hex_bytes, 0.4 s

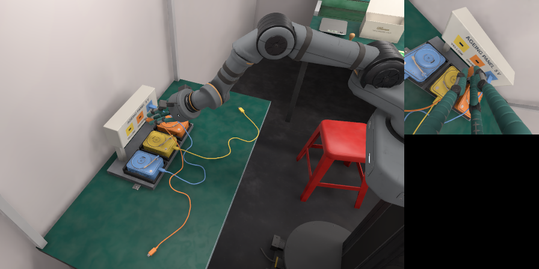R -184 699 755, -74 61 30, -56 -79 23, 19. Camera 880, 0 72 69, 100 1 0

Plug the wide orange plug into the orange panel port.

80486C8888007E9812FFF
